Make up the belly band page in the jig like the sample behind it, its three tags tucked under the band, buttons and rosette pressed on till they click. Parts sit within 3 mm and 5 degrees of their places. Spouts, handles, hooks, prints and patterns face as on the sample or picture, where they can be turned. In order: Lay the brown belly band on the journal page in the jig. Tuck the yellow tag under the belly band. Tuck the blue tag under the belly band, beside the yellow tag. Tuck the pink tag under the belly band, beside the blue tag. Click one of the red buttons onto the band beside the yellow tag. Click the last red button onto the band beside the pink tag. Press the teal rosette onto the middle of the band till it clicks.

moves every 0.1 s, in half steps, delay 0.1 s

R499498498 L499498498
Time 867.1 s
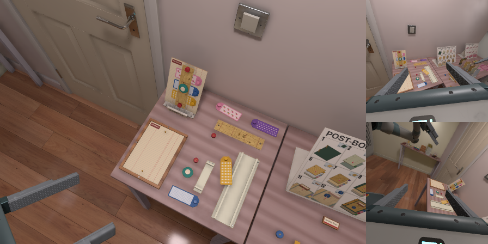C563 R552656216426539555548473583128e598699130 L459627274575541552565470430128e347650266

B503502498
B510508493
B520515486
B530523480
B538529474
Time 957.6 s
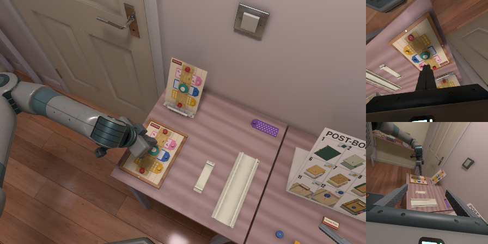C563 R559656254443539573569473567128e579699158 L472715341533590528436500577031e372661354

L395450545501482499529
L388474550500480500500
L407492541500482500500
L437498528500484500500
L468500513
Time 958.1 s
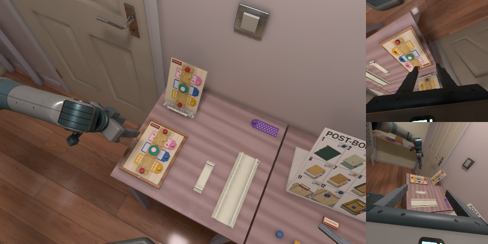C563 R559656254443539573569473567128e579699158 L452708350529590532426500568060e350654348

hold
hold
hold
hold
hold
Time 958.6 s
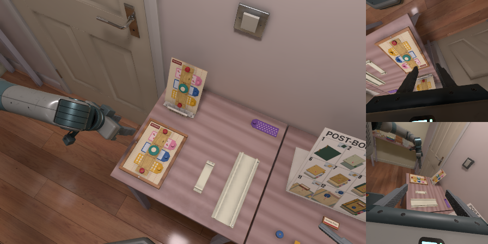C563 R559656254443539573569473567128e579699158 L451709351529590532425500566060e349654347

hold
hold
hold
hold
hold
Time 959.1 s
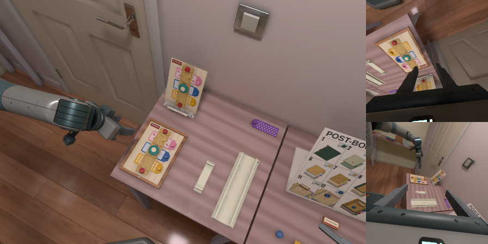C563 R559656254443539573569473567128e579699158 L451709351529590533425500566060e349654347

done
